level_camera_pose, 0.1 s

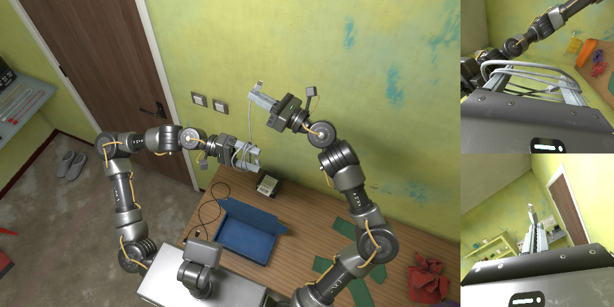R 31 695 610, -84 -15 53, 48 28 83, 3. L 35 872 509, 92 0 -40, 0 100 0, 93. Base. Camera 1793, -4 85 52, 100 5 0
R508674403416485553548528583003 L509718377592500460500600500093 B500500500

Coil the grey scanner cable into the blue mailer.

R499674386410496543543488589000 L509720379592500460500600500095
